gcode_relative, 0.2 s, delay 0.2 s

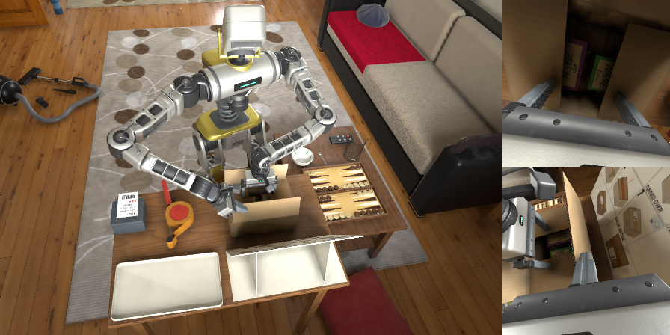R 442 -197 179, 24 63 -74, 94 -35 1, 0. L 363 -84 111, 0 0 -100, -34 -94 0, 109. Base. Camera 1025 -552 1215, -54 35 -76, 50 87 4

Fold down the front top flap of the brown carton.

T1 G91 G1 X-11.6 Y4.4 Z-14.6
T2 G91 G1 X0.0 Y0.0 Z0.0 A0.0 B0.0 C0.0 S108.9
